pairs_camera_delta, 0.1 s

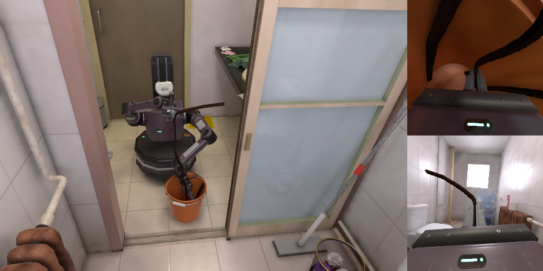R -140 -97 1273, 24 27 -93, -96 -7 -27, 4. L -74 448 1829, 40 91 6, -18 15 -97, 4. Camera 1556, 4 -83 -56

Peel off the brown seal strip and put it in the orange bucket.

R: position x=+0 y=+0 z=+0 rotation rx=-0.1 ry=+0.1 rz=+0.1 grip=-3 | L: position x=-4 y=+3 z=+2 rotation rx=-1.8 ry=-8.5 rz=-1.0 grip=-4
